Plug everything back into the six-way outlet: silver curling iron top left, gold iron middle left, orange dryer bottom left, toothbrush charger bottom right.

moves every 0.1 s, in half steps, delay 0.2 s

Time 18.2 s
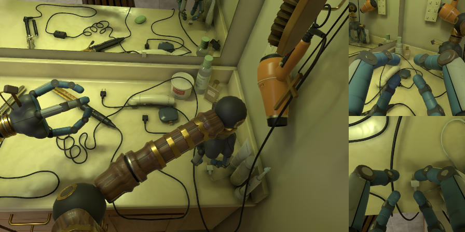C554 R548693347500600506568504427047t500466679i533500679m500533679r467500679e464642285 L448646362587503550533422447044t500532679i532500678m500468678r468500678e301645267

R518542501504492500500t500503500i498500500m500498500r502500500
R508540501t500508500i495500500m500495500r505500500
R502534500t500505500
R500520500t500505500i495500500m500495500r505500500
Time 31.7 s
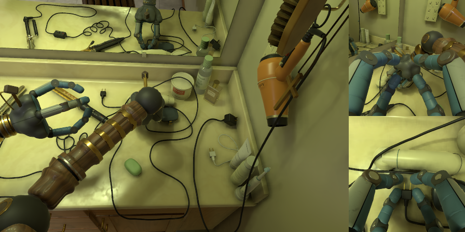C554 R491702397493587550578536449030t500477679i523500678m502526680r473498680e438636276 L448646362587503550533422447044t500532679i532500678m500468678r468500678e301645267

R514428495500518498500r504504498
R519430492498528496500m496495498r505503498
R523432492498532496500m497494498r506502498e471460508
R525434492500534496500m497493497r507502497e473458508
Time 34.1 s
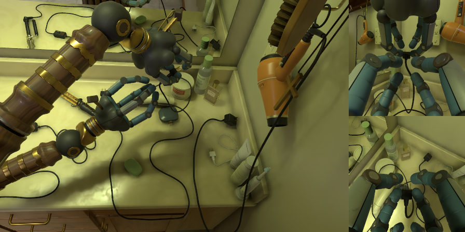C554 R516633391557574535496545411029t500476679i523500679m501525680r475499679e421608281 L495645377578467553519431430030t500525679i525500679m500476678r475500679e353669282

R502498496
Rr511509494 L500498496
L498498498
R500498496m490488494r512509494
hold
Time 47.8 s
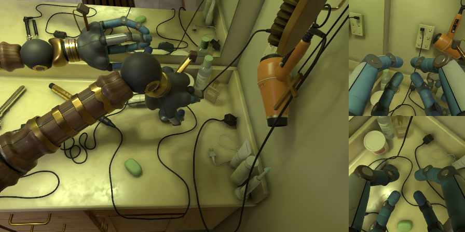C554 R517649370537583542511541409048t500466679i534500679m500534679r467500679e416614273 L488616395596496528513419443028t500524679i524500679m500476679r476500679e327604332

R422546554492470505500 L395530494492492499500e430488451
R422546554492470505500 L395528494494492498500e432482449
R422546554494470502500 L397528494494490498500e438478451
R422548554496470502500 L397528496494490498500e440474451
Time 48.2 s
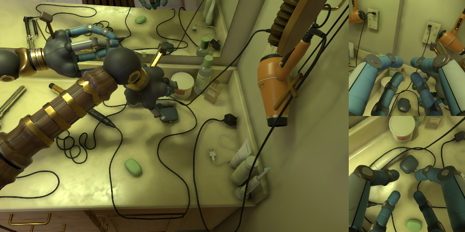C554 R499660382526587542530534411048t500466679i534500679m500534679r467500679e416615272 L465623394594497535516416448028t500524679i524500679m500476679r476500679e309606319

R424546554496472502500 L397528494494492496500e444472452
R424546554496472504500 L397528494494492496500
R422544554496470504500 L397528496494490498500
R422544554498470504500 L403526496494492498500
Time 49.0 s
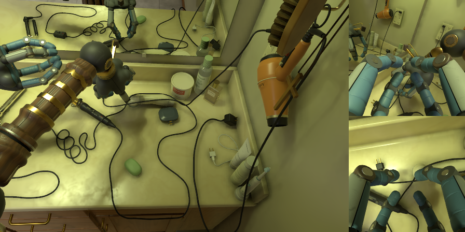C554 R463682407505591541565528429048t500466679i534500679m500534679r467500679e424616279 L421634392588497548519411459028t500524679i524500679m500476679r476500679e286597296

R443532543502476502500
R460522529502482502500
R479508514
hold
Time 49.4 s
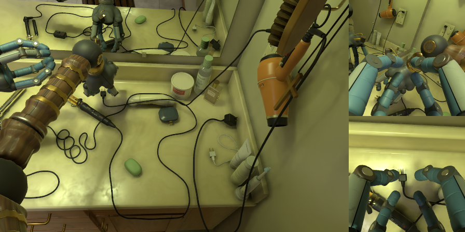C554 R447692418496592540578528443048t500466679i534500679m500534679r467500679e432615287 L417636393587497548519411460028t500524679i524500679m500476679r476500679e285596294

hold
hold
hold
hold
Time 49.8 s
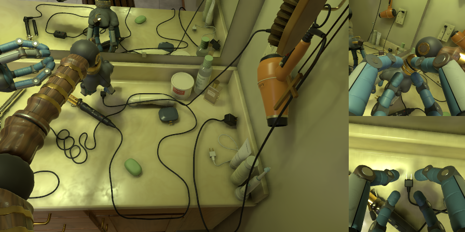C554 R444693420494591540580529447048t500466679i534500679m500534679r467500679e434615288 L417635392587497548519411460028t500524679i524500679m500476679r476500679e285596294

R504498500 L502498500
hold
hold
hold
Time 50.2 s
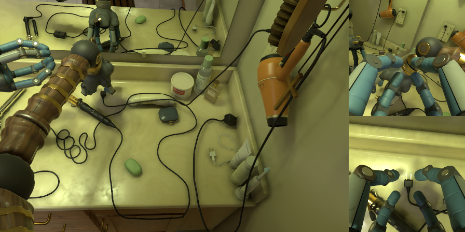C554 R444693420494591540580529447048t500466679i534500679m500534679r467500679e434615289 L417636393587497548519411460028t500524679i524500679m500476679r476500679e285596294

R502516506
R505534514500502500500
R505540516
R503534516t500503500i498500500m500498500r503500500
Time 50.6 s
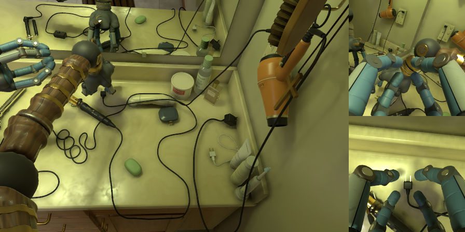C554 R444696422494591540579529446048t500466679i534500679m500534679r467500679e435615290 L417635393587497548519411460028t500524679i524500679m500476679r476500679e285596294

R501530512t500505500i492500500m500492500r505500500
R499526508t500505500i490500500m500490500
R500516504t500505500i495500500m500495500r505500500
R502504498t500505500i495500500m500499500r505500500
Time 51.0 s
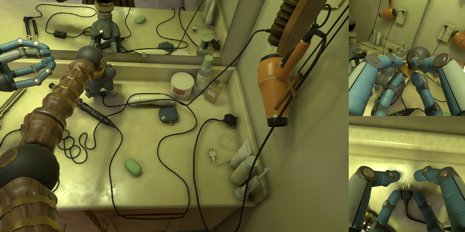C554 R444704425495592540579528446041t500470679i530500679m500530679r469500679e443616294 L417636393587497548520411460028t500524679i524500679m500476679r476500679e285596294

Rt500501499i498500499m500497499r502501499
Rt500503498i494500497m499493497r506501497
Rt500505496i490500494m499488494r510501494
Rt500507497i489500495m499487494r512501494 L502498498
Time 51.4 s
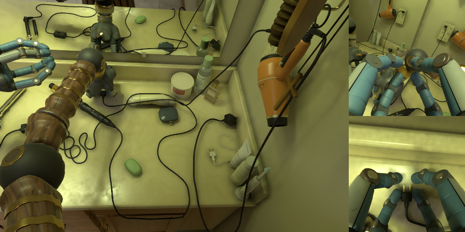C554 R444705426494591540579529446033t500474678i524500678m501527679r472499679e446616295 L417635393587497548519411460028t500524679i524500679m500476679r476500679e285596294

hold
Rt500502499i496500499
Ri499500499
hold
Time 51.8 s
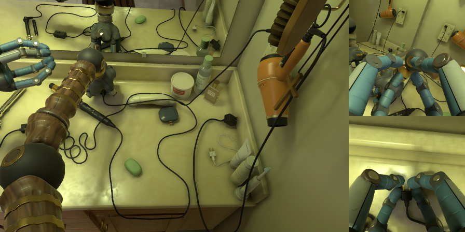C554 R444705426494591540579529446020t500481675i514500673m505520676r476495676e446616295 L417636393587497548519411460028t500524679i524500679m500476679r476500679e285596294

hold
hold
hold
R500496496
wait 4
R502474494
R502448494500502500500
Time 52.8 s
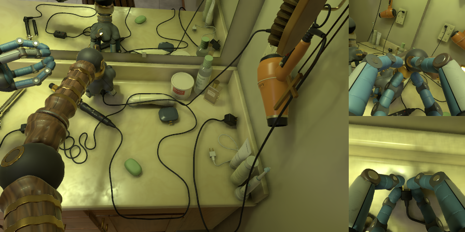C554 R444705426494591540579529446020t500481675i513500672m505520676r476495676e445616295 L417636393587497548519411460028t500524679i524500679m500476679r476500679e285596294

R504432494500504500500e474472500
R509428489500506500500
R520426478498516498500
R532424467498526498500
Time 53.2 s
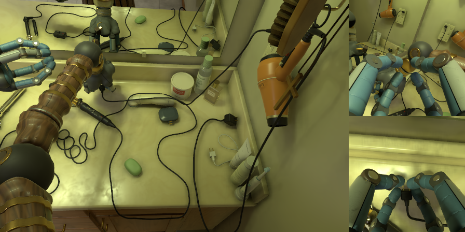C554 R444696426495591541578529445020t500481675i513500672m505520676r476495676e440614294 L417636393588497548519411460028t500524679i524500679m500476679r476500679e285596294

R539422461500530498500
R545422460500534496500
R547422464498536496500e473474488
R548424468498536496500e480470496 L506498498t500501500i501500500m500499500r499500500
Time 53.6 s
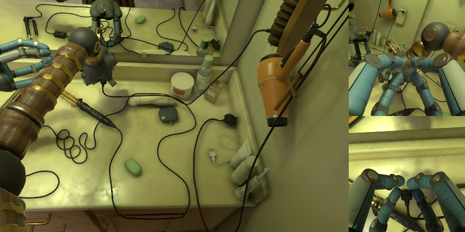C554 R450680420502591541568529433020t500481675i513500672m505520676r476495676e430611288 L417636393588497548519411460028t500524679i524500679m500476679r476500679e285596295

R550424472500536496500e486474499 L522500496506496500500
R552424474502536496500e490478501 L544504495510492499500
R554424478504536496500e494474506 L568506493516490499500e539612487
R553426482504536496500 L584508491520488498500e555624490
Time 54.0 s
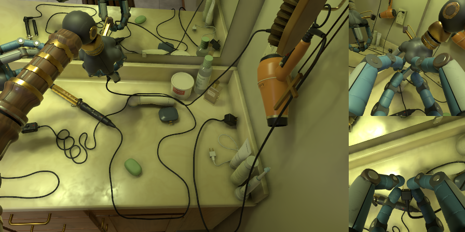C554 R461664413514591539549528418020t500481675i513500672m505520676r477495676e423606285 L419636393587496549520411458030t500525679i525500679m500475679r475500679e285599294

R551430486504532496500 L588510493520486498500e567628487
R549434490504530496500 L582508494518486499500e577626480
R548438492504530496500 L580508492518486499500e584620475
R546440494504528496500 L579508490518486499500e592612475
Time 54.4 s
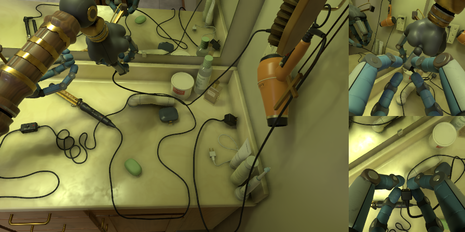C554 R472648410525589537528530409020t500481675i513500672m505520676r477495676e421600285 L435637393583489555523417449030t500525679i525500679m500475679r475500679e297625291

R544446495506526498500 L582508492516486499500e598602474
R538454495506520498500 L584510491516486499500e604592476
R528466496504516498500 L580508492518486499500e604578476
R514482497 L564506493514488499500e587558481
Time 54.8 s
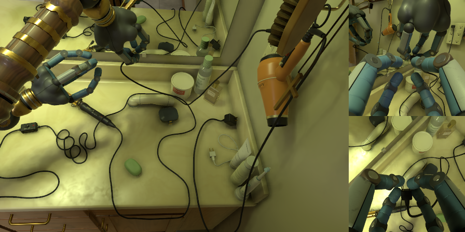C554 R482636409535587534508533406020t500481675i513500672m505520676r477495676e423595288 L452639392577480561528424441030t500525679i525500679m500475679r475500679e316650285

R504494498 L544504493508490499500e559534489
R500498498 L520502494e528516498
L506500496e508502503
Le500498506
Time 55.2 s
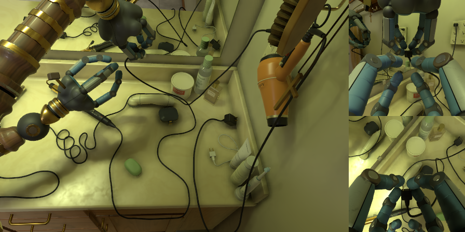C554 R486631409538587533502535406020t500481675i513500672m505520676r477495676e424594290 L465641391572474565532430436030t500525679i525500679m500475679r475500679e335663280

hold
hold
L502496498502500502500
L502496496
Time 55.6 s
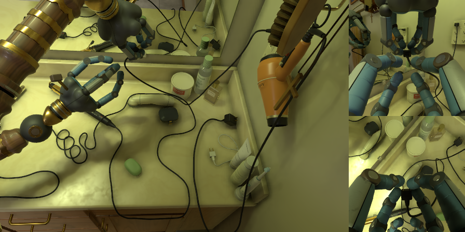C554 R486631409538587533502535406020t500481675i513500672m505520676r477495676e424594290 L467641391571473566533430436030t500525679i525500679m500475679r475500679e336664279

L502496496500500500500
hold
hold
hold
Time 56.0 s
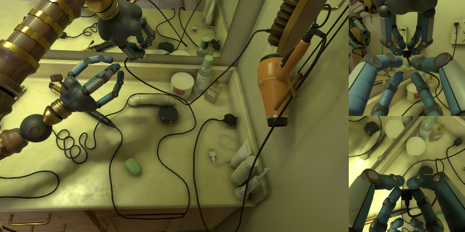C554 R486631409538587533502535406020t500481675i513500672m505520676r477495676e424594290 L467641391571473565533431436030t500525679i525500679m500475679r475500679e336664279

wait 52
L508498501504496504500t500501500i501500500m500499500
L515500507509492507500
L519500511511490507500
L519500513511490507500
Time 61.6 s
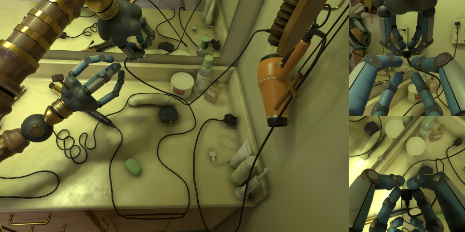C554 R486631409538587533502535406020t500481675i513500672m505520676r477495676e424594290 L468641392570473566536433435031t500525679i525500679m500475679r475500679e338665279

L519498513
L517496513502496502500
L517492513
L517492511
